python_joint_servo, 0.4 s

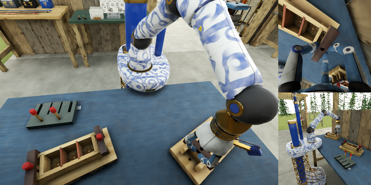R joints -15 44 -9 74 8 63 70, 611 108 144, -1 2 -100, 42 -91 -3, 23, tips 0 -24 147, 13 11 144, -14 11 144. Torso joints 592. Base. Camera 721 -135 570, -68 15 -72, 17 99 4
arm.servo_j([-0.270, 0.764, -0.149, 1.288, 0.144, 1.105, 1.229])
arm.gripper.move(0.023)
arm.move_thumb(0.000, -0.024, 0.147)
arm.move_index(0.013, 0.011, 0.144)
arm.move_middle(-0.014, 0.011, 0.144)
torso.move(0.592)
base.move(0.000, 0.000, 0.000)

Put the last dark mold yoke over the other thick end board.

arm.servo_j([-0.271, 0.787, -0.149, 1.298, 0.149, 1.064, 1.234])
arm.gripper.move(0.008)
arm.move_thumb(0.000, -0.014, 0.142)
arm.move_index(0.010, 0.006, 0.142)
arm.move_middle(-0.011, 0.005, 0.142)
